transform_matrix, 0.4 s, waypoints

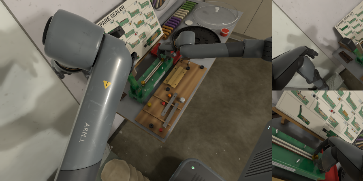R 659 -346 938, 6 2 -100, 100 -5 6, 4, tips 14 32 122, 25 62 124, 6 44 70, -13 40 63. L 583 166 1312, 0 0 -100, -100 0 0, 96, tips 17 13 122, 29 -106 123, 6 -107 125, -18 -107 121. Base. Camera 268 260 1660, 41 -37 -83, -74 -67 -7
right matrix: 0.050 0.997 0.058 0.659 0.999 -0.052 0.018 -0.346 0.021 0.057 -0.998 0.938; gripper: 0.004; thumb: 0.014 0.032 0.122; index: 0.025 0.062 0.124; middle: 0.006 0.044 0.070; ring: -0.013 0.040 0.063
left matrix: 0.001 -1.000 0.001 0.583 -1.000 -0.001 -0.001 0.166 0.001 -0.001 -1.000 1.312; gripper: 0.096; thumb: 0.017 0.013 0.122; index: 0.029 -0.106 0.123; middle: 0.006 -0.107 0.125; ring: -0.018 -0.107 0.121
base: 0.000 0.000 0.000

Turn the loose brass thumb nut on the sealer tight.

right matrix: 0.355 0.933 0.060 0.659 0.935 -0.355 0.001 -0.346 0.022 0.055 -0.998 0.939; gripper: 0.000; thumb: 0.020 0.042 0.120; index: 0.024 0.050 0.121; middle: 0.006 0.044 0.066; ring: -0.013 0.040 0.058
left matrix: 0.001 -1.000 0.002 0.583 -1.000 -0.001 -0.001 0.166 0.001 -0.002 -1.000 1.312
